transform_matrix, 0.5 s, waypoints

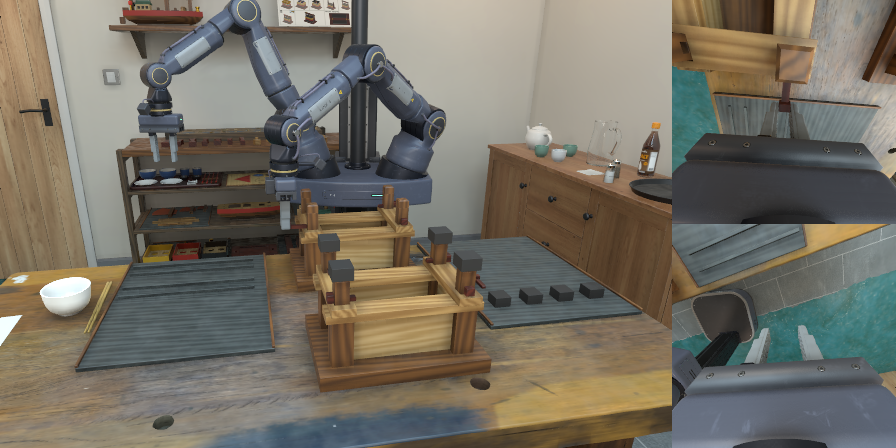R 248 -554 281, 0 0 -100, -1 -100 0, 40. L 483 -184 170, 1 -1 -100, 98 21 1, 15. Base. Camera 1590 -26 562, -94 -3 -34, -3 100 0
right matrix: 1.000 -0.007 0.004 0.248 -0.007 -1.000 0.002 -0.554 0.004 -0.002 -1.000 0.281; gripper: 0.040
left matrix: -0.211 0.978 0.008 0.483 0.977 0.211 -0.014 -0.184 -0.015 0.005 -1.000 0.170; gripper: 0.015
base: 0.000 0.000 0.000

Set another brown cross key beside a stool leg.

right matrix: 1.000 -0.007 0.004 0.248 -0.007 -1.000 0.002 -0.553 0.004 -0.002 -1.000 0.281
left matrix: -0.210 0.978 0.008 0.481 0.977 0.211 -0.013 -0.172 -0.014 0.005 -1.000 0.170; gripper: 0.000
